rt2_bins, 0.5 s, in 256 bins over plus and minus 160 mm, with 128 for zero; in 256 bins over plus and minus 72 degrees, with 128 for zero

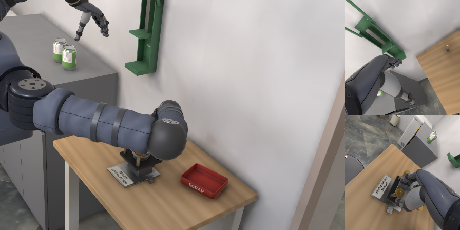R 456 -175 132, 0 -1 -100, 2 100 -1, 28, tips 15 25 124, 24 68 125, 6 68 125, -10 41 65, -22 39 58. L 478 181 404, 0 0 -100, -100 0 0, 96, tips 15 12 123, 21 -106 124, 4 -106 125, -13 -107 122, -28 -104 102. Camera -302 -1082 958, 61 62 -50, 76 -64 12

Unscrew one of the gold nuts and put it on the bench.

0 127 128 128 128 128 70 180 128 128 128 128 128 128 128 128 128 128 128 129 128 128 128 128 128 128 128 128 128 0 128 128 128 128 128 128 128 128 128 128 128 128 128 128 128
